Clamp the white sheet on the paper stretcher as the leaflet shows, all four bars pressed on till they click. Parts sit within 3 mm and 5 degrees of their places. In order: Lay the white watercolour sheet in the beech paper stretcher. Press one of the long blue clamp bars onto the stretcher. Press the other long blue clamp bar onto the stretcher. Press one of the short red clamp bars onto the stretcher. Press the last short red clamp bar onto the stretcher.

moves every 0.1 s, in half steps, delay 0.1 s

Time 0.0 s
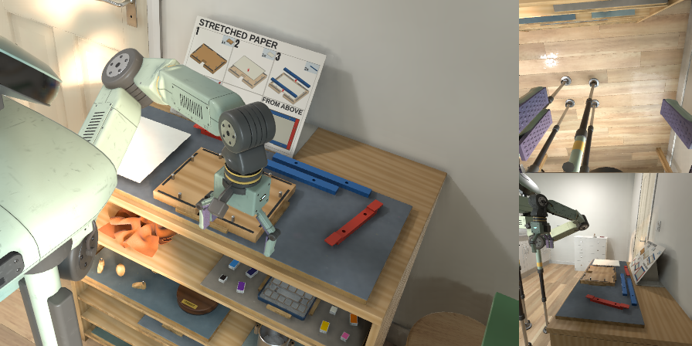C539 R506689433500600500585500447120e449649500

hold
B499502500
B498506500
B496511500
B494517500
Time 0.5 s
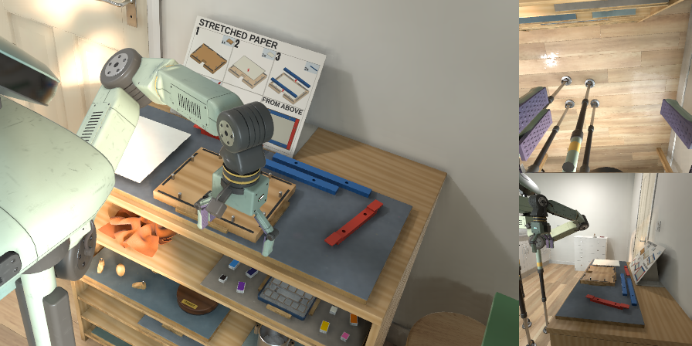C539 R504689434500600500585500447120e448649500

B492523500
B491528500
B489532500
B488536500
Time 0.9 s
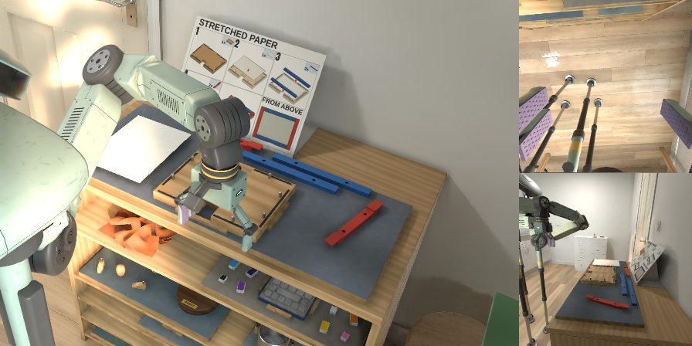C539 R494689436500600500585500447120e439649502

B486539499
B485542499
B485543500
B485544500
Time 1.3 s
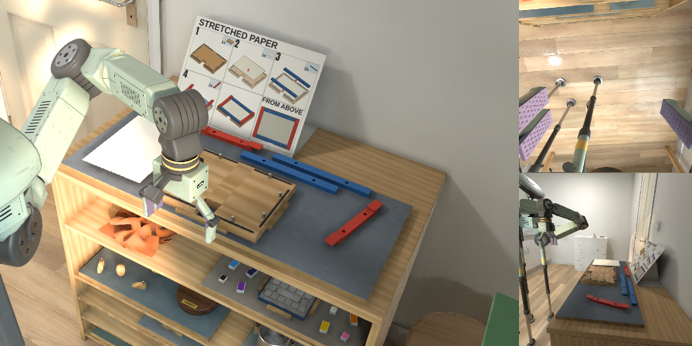C539 R477689440500600500585500447120e422649506

B485543500
B485543500
B486541500
B487539499
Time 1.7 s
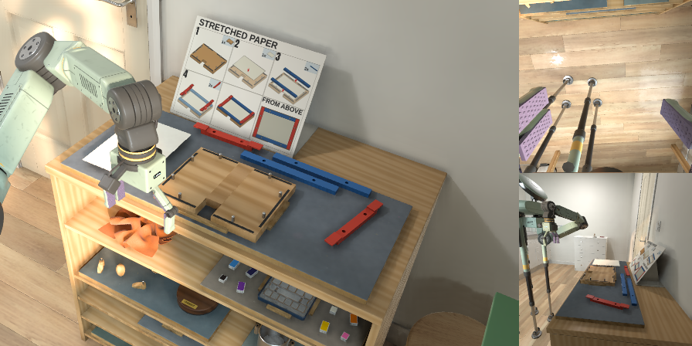C539 R460689444500600500585500447120e403649510

B488535499
B489532500
B491527500
B493521500
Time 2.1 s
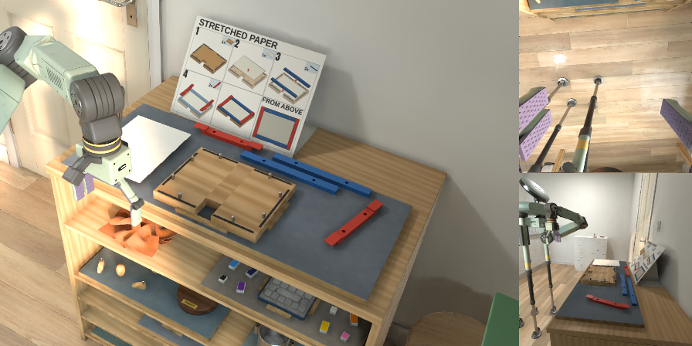C539 R443689447500600500585500447120e388649514

B495515500
B496510500
hold
hold
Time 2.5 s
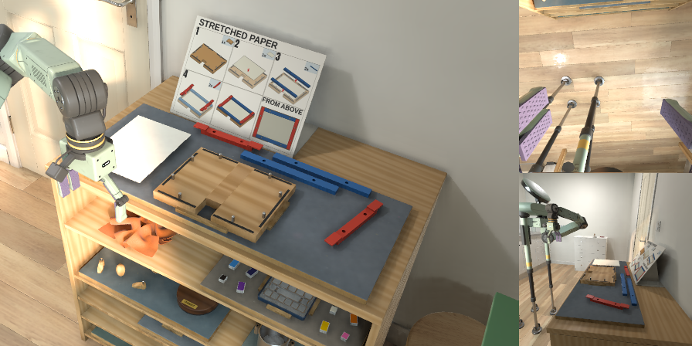C539 R437689449500600500585500447120e381649516

hold
hold
hold
hold
